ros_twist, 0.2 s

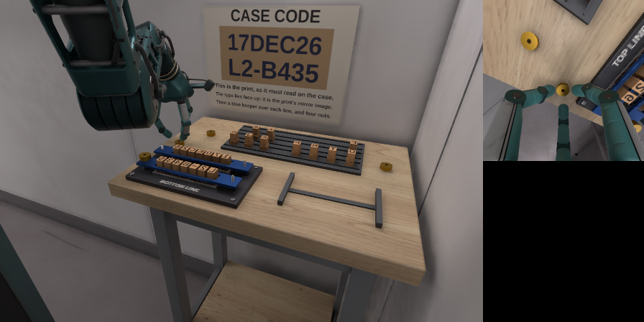R 238 429 41, 0 0 -100, -73 -68 0, 33, tips 0 -25 152, 21 12 152, -21 12 153. Base. Camera 114 -286 354, 34 80 -50, 92 -40 -1

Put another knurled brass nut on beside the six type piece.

twist: {linear: {x: 0.002, y: 0.006, z: -0.042}, angular: {x: 0.00, y: 0.00, z: 0.00}}
gripper: {position: 0.033}
thumb: {thumb_x: 0.000, thumb_y: 0.000, thumb_z: 0.000}
index: {index_x: 0.000, index_y: 0.000, index_z: 0.000}
middle: {middle_x: 0.000, middle_y: 0.000, middle_z: 0.000}
cmd_vel: {linear: {x: 0.000, y: 0.000}, angular: {z: 0.00}}
